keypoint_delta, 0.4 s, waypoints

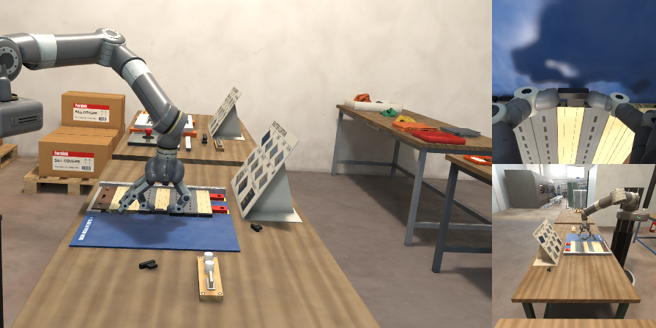R -211 513 1469, -7 99 14, -99 -5 -14, 33, tips 0 -30 158, 30 113 166, 0 27 160, -30 113 166. Base. Camera 541, 2 23 97, 100 -9 0

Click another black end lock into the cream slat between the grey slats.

R499516509486499497515501501t500501500i500500500m500498498r500500499 B500500500
